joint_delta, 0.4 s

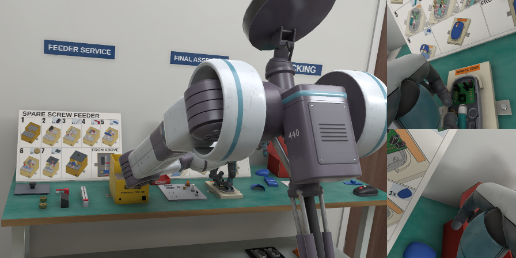R joints 120 54 -105 83 53 -70 67, 868 -479 122, -10 -18 -98, 86 -50 0, 40, tips 21 16 153, 21 100 155, 9 54 93. L joints 83 10 -76 103 21 -111 96, 654 -144 34, -1 1 -100, -93 -38 0, 3, tips 24 -41 133, 27 -75 135, 9 -55 91. Torso joints 436. Base. Camera -741 604 563, 90 -39 -19, -38 -92 9

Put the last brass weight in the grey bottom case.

R501500500501500498500501t500501500i500499500m500500499 L543585483557555561465501t500500500i500500500m500500502 B500500500
